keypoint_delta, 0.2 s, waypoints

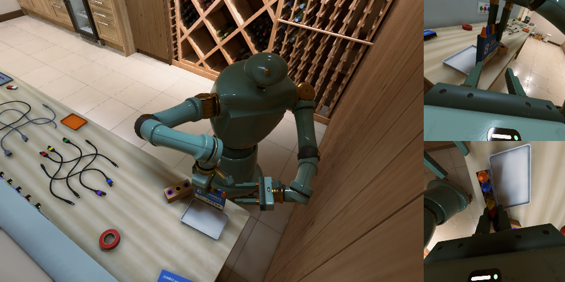R 11 707 422, 0 100 -1, -46 -1 -89, 17. L 129 738 422, -96 24 10, 10 1 99, 50. Camera 1658, 3 74 67, 100 -4 0

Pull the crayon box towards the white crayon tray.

R503516508498499497503500505 L500501500500499499500499499
